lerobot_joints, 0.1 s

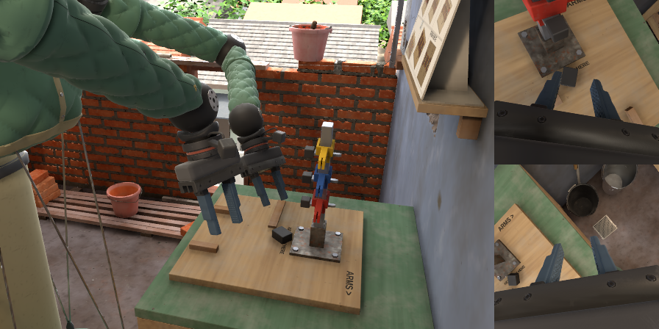R joints 108 32 -126 123 66 -68 -63, 675 -94 242, 35 -13 -93, -34 -94 0, 42. L joints 47 62 -75 126 -143 53 42, 654 219 127, 51 -31 -80, -51 -86 0, 45. Torso joints 838. Camera 970 -678 652, -36 83 -42, 92 40 1
{"right_j1.pos": 107.7, "right_j2.pos": 31.6, "right_j3.pos": -125.9, "right_j4.pos": 122.9, "right_j5.pos": 65.8, "right_j6.pos": -68.0, "right_j7.pos": -63.1, "right_grip.pos": 38, "left_j1.pos": 47.2, "left_j2.pos": 62.1, "left_j3.pos": -74.8, "left_j4.pos": 125.9, "left_j5.pos": -143.2, "left_j6.pos": 52.7, "left_j7.pos": 41.6, "left_grip.pos": 41, "t1.pos": 837.7}

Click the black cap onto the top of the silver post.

{"right_j1.pos": 107.6, "right_j2.pos": 31.6, "right_j3.pos": -125.9, "right_j4.pos": 122.9, "right_j5.pos": 65.7, "right_j6.pos": -68.0, "right_j7.pos": -63.0, "right_grip.pos": 38, "left_j1.pos": 45.4, "left_j2.pos": 60.7, "left_j3.pos": -76.0, "left_j4.pos": 122.4, "left_j5.pos": -146.5, "left_j6.pos": 49.9, "left_j7.pos": 42.3, "left_grip.pos": 41, "t1.pos": 838.7}
